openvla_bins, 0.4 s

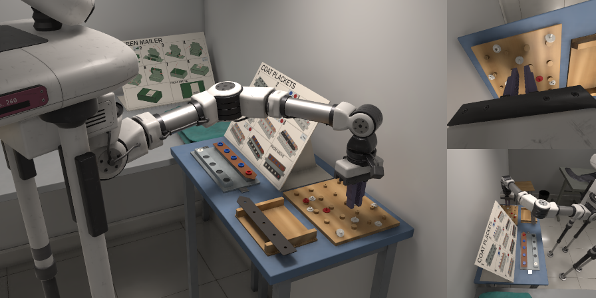R 331 134 1208, 1 89 45, -91 19 -37, 13. Camera 741, -1 -89 -46

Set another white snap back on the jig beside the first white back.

130 142 134 128 128 128 30
